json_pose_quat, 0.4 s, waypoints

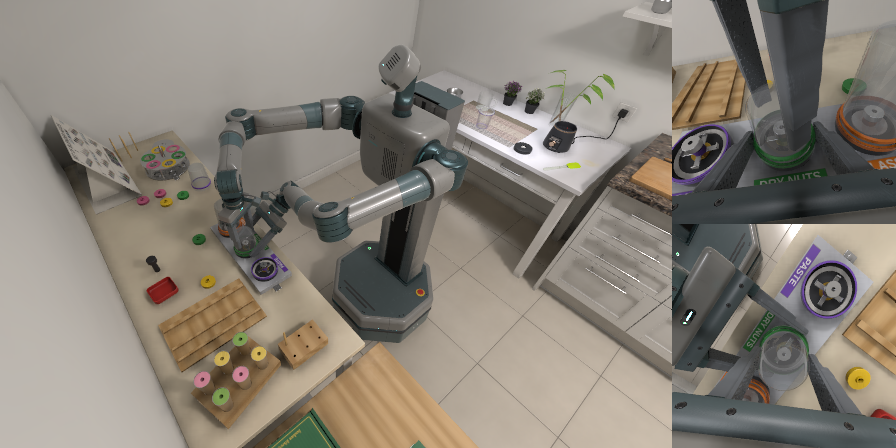R 656 -152 90, 0 0 -100, 89 45 0, 73. L 654 -154 41, 82 -3 -57, -4 -100 0, 92. Base. Camera 938 710 1048, -44 -53 -72, -77 64 0
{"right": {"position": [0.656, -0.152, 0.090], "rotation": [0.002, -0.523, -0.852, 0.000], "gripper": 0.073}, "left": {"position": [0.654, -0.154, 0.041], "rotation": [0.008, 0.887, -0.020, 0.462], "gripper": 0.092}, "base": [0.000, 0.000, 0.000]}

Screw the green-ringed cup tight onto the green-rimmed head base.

{"right": {"position": [0.658, -0.153, 0.088], "rotation": [0.002, -0.542, -0.840, 0.000], "gripper": 0.091}, "left": {"position": [0.654, -0.153, 0.040], "rotation": [-0.001, 0.887, -0.005, 0.462], "gripper": 0.106}}
